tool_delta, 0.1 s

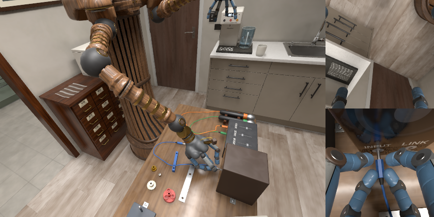R 176 699 388, 56 76 -32, -82 46 -34, 23, tips 0 -27 179, 27 0 179, 6 16 176, -15 -2 176. L 448 226 1377, 0 100 0, -63 0 -78, 195, tips 0 110 179, 110 0 179, 0 -110 179, -110 0 179. Base. Camera 754, -6 63 77, 100 10 0

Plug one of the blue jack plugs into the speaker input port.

R502498502500500500485t500500500i501500500m493488494r510506494 L501500500500500500500 B500500500
